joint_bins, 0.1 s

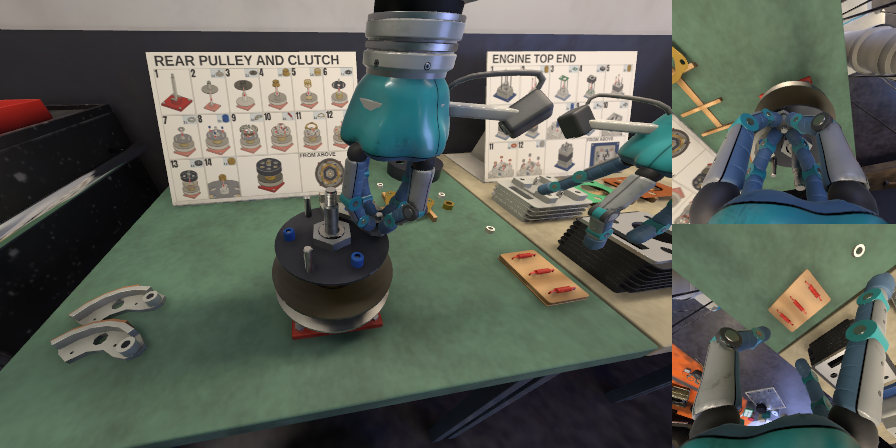R joints 86 90 -108 136 -97 61 -29, 294 -350 109, -4 1 -100, 1 -100 -1, 43, tips 0 -29 123, 94 0 110, 0 28 123, -96 0 108. L joints 112 7 -101 87 -71 62 -63, 343 -89 131, 3 3 -100, -92 -38 -3, 9, tips 0 12 123, 12 0 123, 0 -11 123, -11 0 123. Torso joints 465. Base. Head -9 38. Camera 162 -14 271, 78 -13 -62, -16 -99 0

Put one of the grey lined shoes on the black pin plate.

128 128 128 128 128 128 128 88 128 128 128 128 128 128 128 128 128 128 128 128 128 128 128 128 128 127 129 0 128 128 128 128 128 128 128 128 128 128 128 128 128 128 128 128 128 128
